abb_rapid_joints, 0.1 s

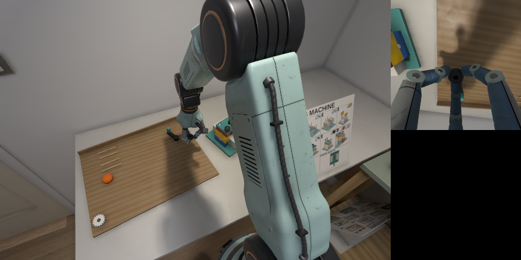R joints 17 23 108 3 41 -75, 433 -137 131, 0 0 -100, 57 82 0, 20, tips 0 -18 146, 16 9 146, -16 9 146. Torso joints 273. Base. Head -39 48. Camera 34 160 722, 52 -42 -74, -63 -78 0
MoveAbsJ [17.0,23.3,108.3,3.4,40.8,-74.9], vmax, fine, tool0;
g_MoveTo 19.9;
Set_thumb [0.0,-17.9,145.9];
Set_index [15.6,8.9,145.9];
Set_middle [-15.7,8.7,146.2];
Set_torso [273.4];
Set_base [0.0,0.0,0.0];
Set_head [-39.0,48.0];

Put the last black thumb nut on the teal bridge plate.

MoveAbsJ [22.5,23.6,105.8,4.3,43.3,-92.9], vmax, fine, tool0;
g_MoveTo 5.2;
Set_thumb [0.0,-10.2,143.0];
Set_index [5.9,3.9,141.1];
Set_middle [-5.4,2.6,140.9];
Set_base [0.1,-0.1,0.0];
Set_head [-38.8,48.0];
